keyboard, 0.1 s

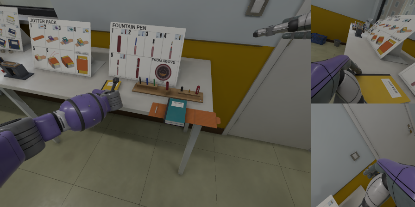R 275 111 350, -47 40 79, 86 0 51, 96, tips 15 -12 123, 21 105 124, 4 106 126, -12 107 122. L -258 498 560, 7 64 76, 100 1 -10, 70, tips 15 12 123, 16 -101 125, 6 -44 74, -10 -40 66. Base. Head 14 46. Camera 511, 0 72 70, 100 0 0

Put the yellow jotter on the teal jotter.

L> x1 thumb 0 -3 0 index 0 3 1
